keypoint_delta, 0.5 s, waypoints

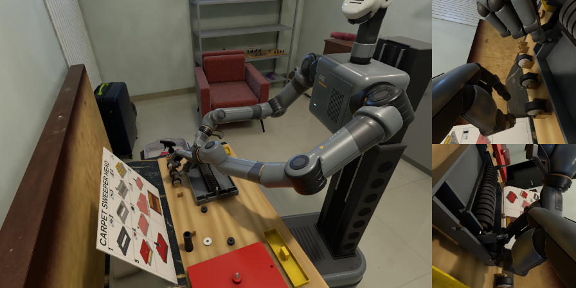R -131 694 903, -61 75 -24, 9 -24 -97, 2, tips 16 34 123, 25 59 125, 6 45 64, -14 43 57. L -189 660 784, -63 74 -23, 54 21 -82, 12, tips 17 -27 123, 25 -67 125, 6 -44 75, -13 -40 66. Base. Camera 748, -2 56 83, 100 3 0

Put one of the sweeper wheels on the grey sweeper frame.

R500500500499500505500498497t500497500i500503500m500500501r500500500 L501526502502501496498499503t500500500i500500500m500499500r500500500 B500500500
